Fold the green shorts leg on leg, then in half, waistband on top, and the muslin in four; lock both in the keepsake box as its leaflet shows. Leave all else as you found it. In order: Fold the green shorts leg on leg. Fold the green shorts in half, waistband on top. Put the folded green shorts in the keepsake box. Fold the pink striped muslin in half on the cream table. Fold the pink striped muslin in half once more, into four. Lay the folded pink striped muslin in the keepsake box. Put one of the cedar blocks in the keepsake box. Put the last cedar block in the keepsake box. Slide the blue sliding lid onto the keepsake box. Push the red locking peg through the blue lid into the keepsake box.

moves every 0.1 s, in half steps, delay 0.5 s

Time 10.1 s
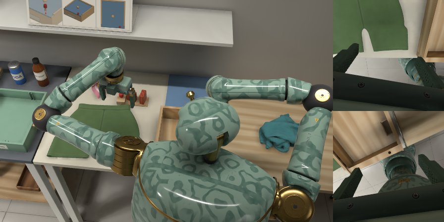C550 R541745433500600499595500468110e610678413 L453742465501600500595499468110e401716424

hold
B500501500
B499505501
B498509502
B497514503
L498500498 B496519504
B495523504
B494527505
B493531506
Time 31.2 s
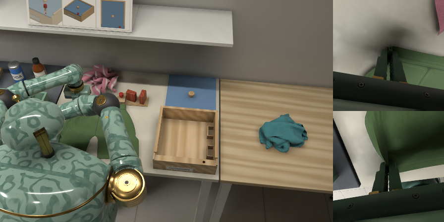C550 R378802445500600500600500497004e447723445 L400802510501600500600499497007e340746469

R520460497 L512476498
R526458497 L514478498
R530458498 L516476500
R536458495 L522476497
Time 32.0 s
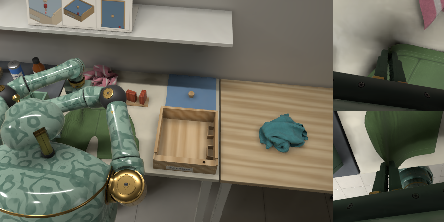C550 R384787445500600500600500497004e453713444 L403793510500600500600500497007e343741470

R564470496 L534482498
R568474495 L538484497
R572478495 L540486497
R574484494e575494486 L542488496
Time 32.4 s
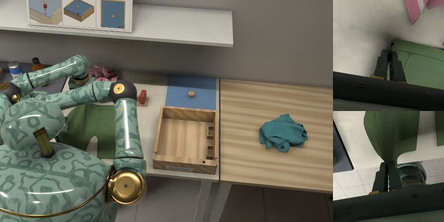C550 R394778444500600500600500497004e463706444 L408788509500600500600500497007e347738470

R574490494e575504486 L540492497
R574496496e574504482 L540496497
R574500496e568506479 L540498497
R572504495 L540500497
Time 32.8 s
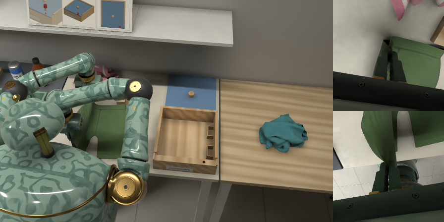C550 R407773444500600500600500497004e476701442 L416785509500600499600500497007e354735471

R568510495 L538504495
R564516496 L536506495
R560520496 L532508498
R556522497 L530510498
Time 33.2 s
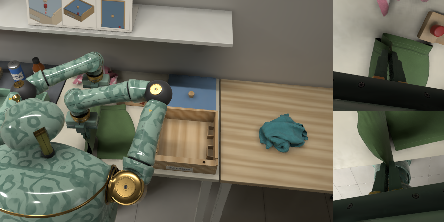C550 R423771443500600500600500497004e492701438 L425784509500600499600500497007e363734470

R552524495 L528510496
R546526496 L526512497
R540526497 L522514497
R536528497 L518514498
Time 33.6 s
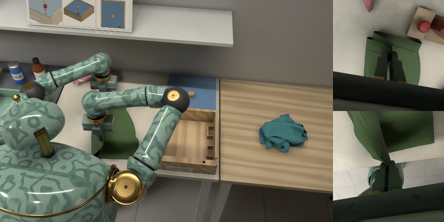C550 R437774443500600500600500497004e507704433 L432785508500600499600500497007e372734468

R530528498 L516514498
R526528497 L514512498
R522526497 L512512498
R518524498 L510512499
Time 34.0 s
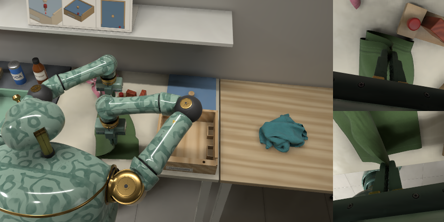C550 R448779442500600500600500497004e517708429 L438787508500600499600500497007e379735466

R514520498 L508510499
R508512497 L504506499
R502504498
hold
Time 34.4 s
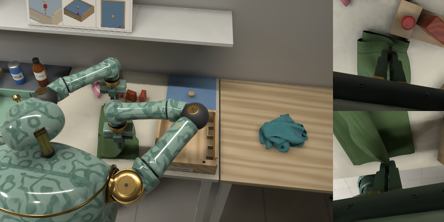C550 R454785442500600500600500497004e523714426 L442791508501600499600499497007e384737464

hold
hold
R502506498 L500502498
R504514497 L502506498
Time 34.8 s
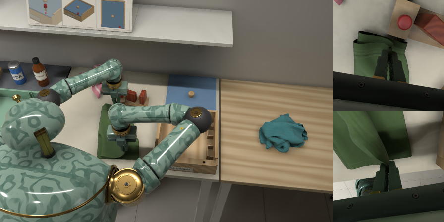C550 R457789442500600500600500497004e525717424 L443793508501600500600499497007e387738462

R504520497 L504510497
R506522497 L504510499
R505524495 L502510500
R505524495 L504510497
R505524495 L504512497
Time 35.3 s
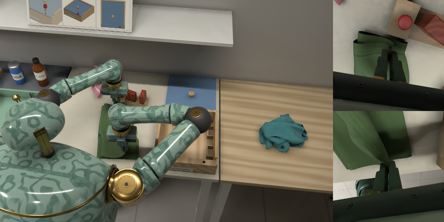C550 R457790442500600500600500497004e525717424 L443793508501600500600499497007e387738462

R506524497 L504512497
R505520495 L504510497
R504516497 L502508500
R502510498
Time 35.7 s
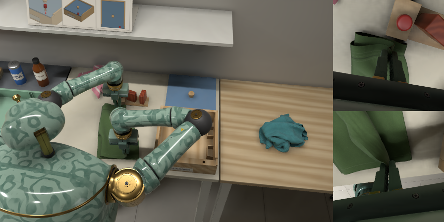C550 R458795441500600500600500497004e526721425 L444796508501600500600499497007e388739462

hold
L500498498
hold
hold
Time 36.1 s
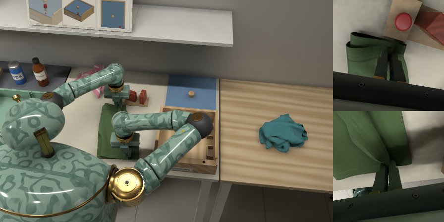C550 R459799441500600500600500497004e527725424 L445798507501600500600499497007e390741461

R500500498500500500511 L500500500500500500508
hold
R500498500
hold
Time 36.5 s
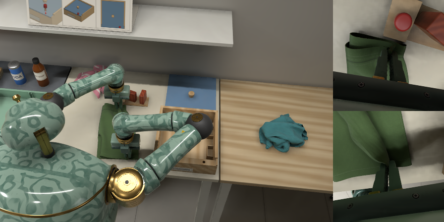C550 R459800441500600500600500497004e527725424 L445798507501600500600499497007e390741460

hold
hold
hold
hold
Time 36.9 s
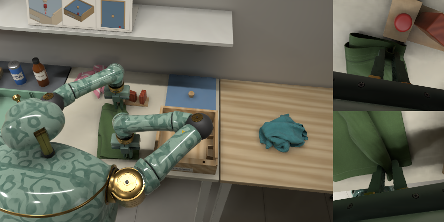C550 R459801441500600500600500497015e527726424 L445799508501600500600499497015e390741460

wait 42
R500500498500500500520 L500498498500500500520
hold
R502498498 L500498500
L500498500
R500498500500500500520 L502498498500500500520
hold
R500498498500500500514 L500498500500500500515
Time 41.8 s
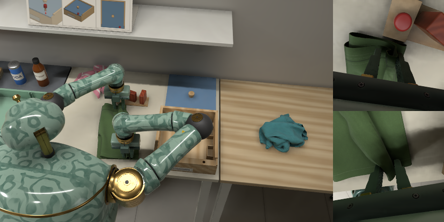C550 R459800441500600500600500497035e527725424 L445799507501600500600499497035e390741460

L500498500
hold
hold
hold
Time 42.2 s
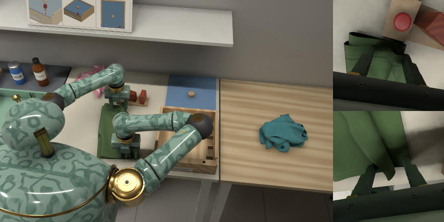C550 R460800441500600500600500497055e528725424 L445798507500600499600499497055e391741460

hold
R502476500 L504474497
R502450500 L505450495
R504432497 L501434490
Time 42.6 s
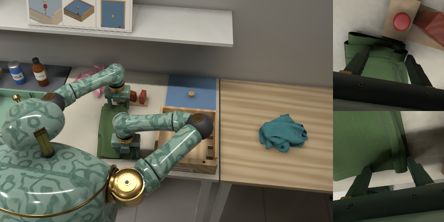C550 R460800441500600500600500497069e528725424 L445798507500600499600500497070e391741460

R505426495 L492432487
R507420495 L481432480
R509418493e508456473 L470432474
R511422491 L459436467500500500500
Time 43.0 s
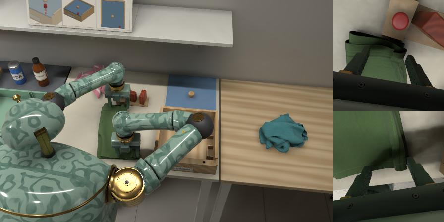C550 R460797441500600500600500497069e528724424 L446795507500600499600500497070e391740460

R513426488 L450444460
R513434488 L446454459
R511442491 L449462462
R507466493 L469478476
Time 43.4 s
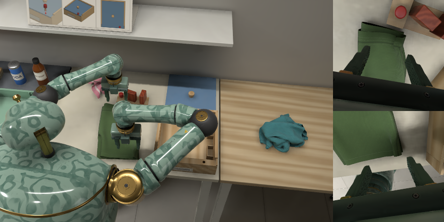C550 R462781440500600500600500497069e529714419 L444781504501600500600499497070e385734463

R504488497
L500502498
hold
R500498498 L498498498500502500500
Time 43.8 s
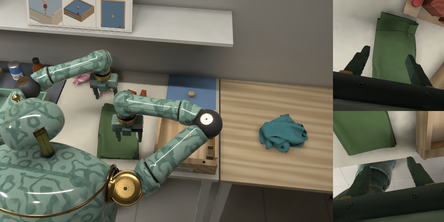C550 R464766438500600500600500497069e531706412 L433770496501600500600499497070e369727468

R506498497 L500498502500508500500
R512498496 L501500506500516500500
R516498496500502500500 L503500508500522500500
R518496496 L503500508500524500500
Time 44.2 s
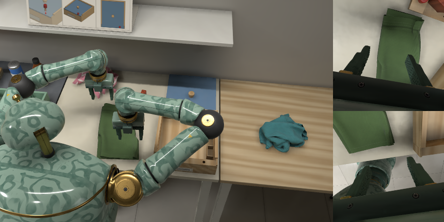C550 R465763438500600500600500497069e532704409 L431768494500600500600500497070e364725469

R519496493 L501500508500524500500
R519498493 L501502508500526500500
R520496495500502500500 L501504510500528500500
R522496495 L501504510500530500500
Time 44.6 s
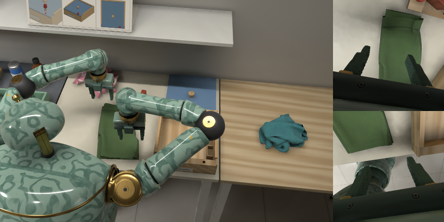C550 R467763438500600500600500497069e533704408 L431768495500600500599500489070e365726469

R524496495500502500500 L501504510500530500500
R521496493 L503506510500530500497
R524494495 L503508510500532500497
R524496495500502500500 L501508510500534500500
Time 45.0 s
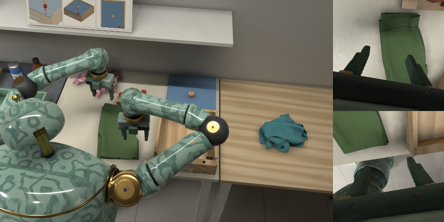C550 R471763437500600500600500496069e535705404 L431769497500600499596499471070e366728469

R526496495 L501510510502534500500
R525496493 L503512508502534500500
R525494493500502498500 L503514508500534500500
R525496493 L503514508500534502500
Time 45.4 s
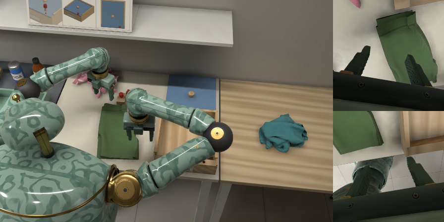C550 R475762436500600500600500495069e538707400 L432770499500600499587499450067e368730469

R526496495500502500500 L501516510500534502500
R526496495500502500500 L501518508500534500500
R524494495500502500500 L503520508500534500500
R524494495500502500500 L503520508500534500500
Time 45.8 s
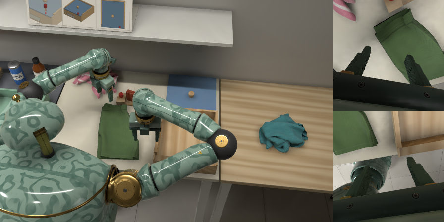C550 R481761435500600500600500494069e541709395 L433773502501600500571499430067e370734468

R524496495 L503520508500532500500
R523496493500502500500 L501522506500532500500
R521496493 L501522506500530500500
R522496495500502498500 L503522506500530500500
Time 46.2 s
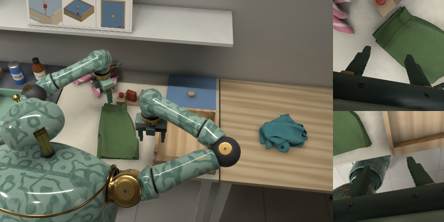C550 R487760434500600500600500492069e543712390 L433777504500600500551500414067e373737468

R522496495 L503522506500528500500
R520496495500502500500 L501524504500526500500
R520496495 L501532504500524500500
R518496496 L503540504500522500500
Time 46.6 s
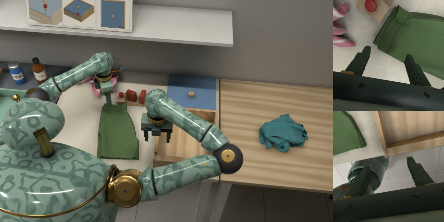C550 R492759433500600500600500491069e545714385 L433781505500600499529500404067e375741467

R516496496 L502552502500518500500
R514498496500502500500 L500558502502516500500
R508498497 L500540502
L500514500
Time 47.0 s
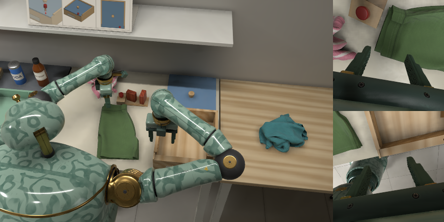C550 R496759432500600500599500490069e546716382 L434787507500600499509499400067e376744466

hold
hold
L500508500
L500516500
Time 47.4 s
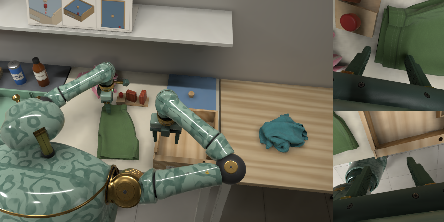C550 R499759432500600500599500489069e547718379 L434798507500600500496500400067e377750464

L500514498
hold
hold
hold
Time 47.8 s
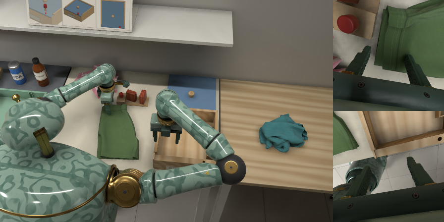C550 R499758432500600500599500489069e547718378 L434798508500600500496500400067e377752464

L500502500
L500504500
hold
hold
L500500498
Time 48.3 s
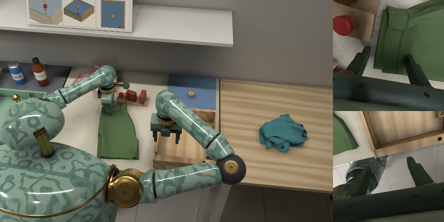C550 R499758432500600500599500489069e547718378 L435801508500600500496500400067e378753464

hold
hold
L500502500
L500504500
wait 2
L500504498500500500494
L499504496500500500490
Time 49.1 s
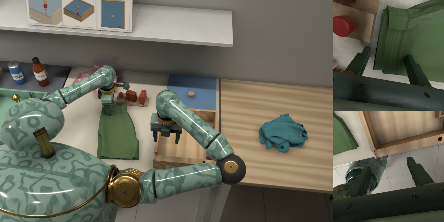C550 R499758432500600500599500489069e547718378 L435802508500600500496500400067e378753464

L497502496
L497502496502500500495
hold
L499504496500500500496
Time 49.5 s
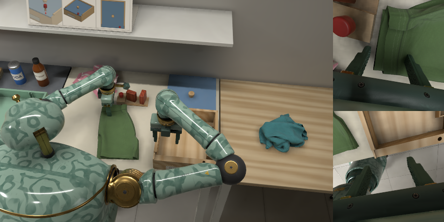C550 R499758431500600500599500489069e547718378 L435802508500600500496500400066e378753463

L499504496
L499502496500500500496
hold
L497502496502500500496
